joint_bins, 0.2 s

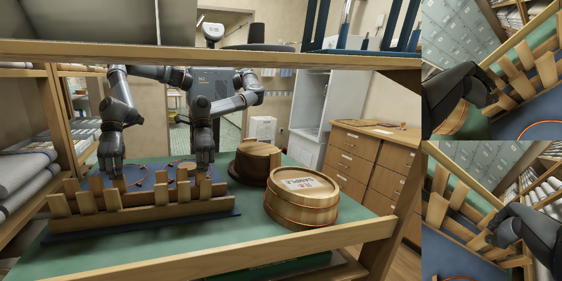R joints 85 85 -114 95 68 -21 48, 646 -437 927, 4 -1 -100, 100 -1 4, 8, tips 16 33 124, 24 58 125, 6 58 125, -13 40 67. L joints 77 5 -79 63 38 -70 82, 650 -169 927, 4 0 -100, -100 2 -4, 8, tips 17 -33 124, 24 -58 125, 6 -56 126, -13 -41 67. Torso joints 665. Base. Camera 1245 -277 1227, -92 22 -32, 23 97 1

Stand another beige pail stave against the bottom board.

128 128 128 128 128 128 128 0 129 137 125 128 127 127 128 124 127 128 128 127 128 128 128 129 128 128 128 0 129 123 127 128 127 127 128 129 127 128 128 127 128 128 128 128
